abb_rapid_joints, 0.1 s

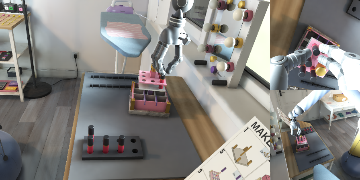R joints -31 139 -40 81 -15 52 -41, 534 -958 972, -9 2 -100, -90 42 9, 15, tips 0 -19 177, 15 18 178, -15 18 178. Torso joints 609. Base. Camera -219 -1343 1337, 71 49 -50, 61 -78 11
MoveAbsJ [-31.0,139.0,-39.9,80.9,-15.2,52.4,-41.0], vmax, fine, tool0;
g_MoveTo 15.0;
Set_thumb [0.0,-19.4,176.6];
Set_index [15.2,18.2,178.1];
Set_middle [-15.2,17.9,178.0];
Set_torso [608.6];
Set_base [0.0,0.0,0.0];

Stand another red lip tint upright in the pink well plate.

MoveAbsJ [-28.2,139.9,-43.1,82.3,-14.2,53.1,-44.4], vmax, fine, tool0;
g_MoveTo 24.0;
Set_thumb [0.0,-23.9,176.6];
Set_index [15.2,21.8,178.1];
Set_middle [-15.2,22.1,178.0];
